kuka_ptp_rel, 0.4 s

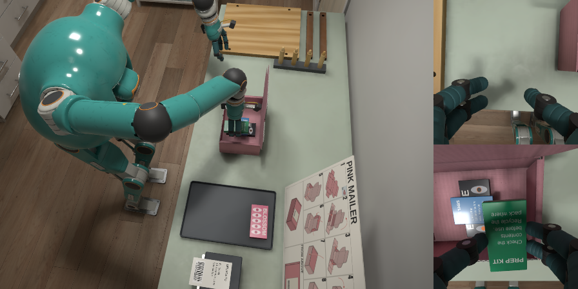R joints 128 45 -106 87 -68 68 -31, 546 -67 115, 4 1 -100, 3 -100 -1, 39, tips 0 -28 145, 12 29 146, -12 29 146. L joints 142 83 -116 128 -86 64 -21, 455 232 161, 26 0 -97, 0 -100 0, 40, tips 0 29 145, 12 -28 147, -12 -28 146. Torso joints 421. Base. Camera 608 -721 1095, -10 50 -86, 99 15 -3

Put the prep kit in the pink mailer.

R: PTP_REL {A1 0.25, A2 -7.96, A3 1.39, A4 -6.35, A5 0.22, A6 0.75, A7 2.37}
R: GRIP(24.7)
L: PTP_REL {A1 0.24, A2 0.06, A3 0.09, A4 0.08, A5 0.10, A6 0.18, A7 0.05}
